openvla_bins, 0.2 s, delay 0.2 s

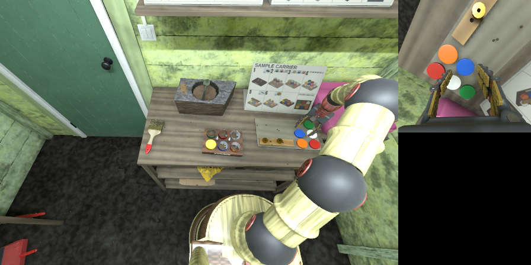R 615 -21 989, 0 50 87, -60 -69 40, 68. Base. Head 2 60. Camera 1719, 0 -50 -86

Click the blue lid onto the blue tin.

126 133 136 128 128 128 131 128 128 128 128 128
